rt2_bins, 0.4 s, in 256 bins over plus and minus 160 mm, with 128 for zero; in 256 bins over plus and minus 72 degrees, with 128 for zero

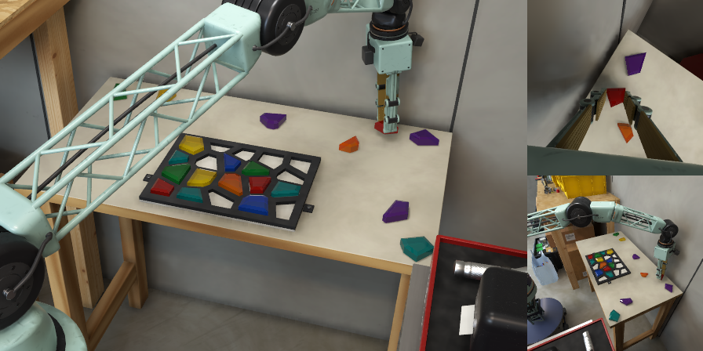R 1049 -463 903, 4 -10 -99, -91 -41 0, 44. Camera -609 -572 1935, 77 20 -60, 27 -96 2

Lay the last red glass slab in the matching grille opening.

0 110 157 150 128 128 99 210
